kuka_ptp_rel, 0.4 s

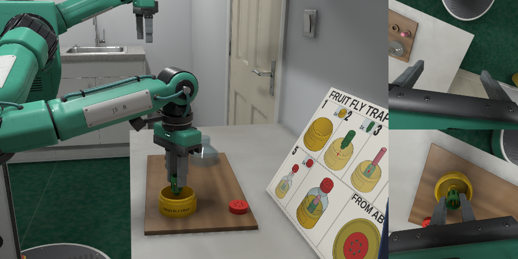R joints -40 66 46 113 74 -101 -15, 351 -611 88, -1 0 -100, -34 94 0, 25. L joints 111 8 -81 102 -67 97 -83, 417 -82 349, 0 0 -100, 0 100 0, 110. Torso joints 651. Camera 108 -1362 461, 34 89 -31, 94 -35 0

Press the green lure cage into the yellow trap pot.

R: PTP_REL {A1 -0.04, A2 -0.37, A3 -3.09, A4 -0.64, A5 -1.45, A6 2.93, A7 -0.06}
R: GRIP(14.5)
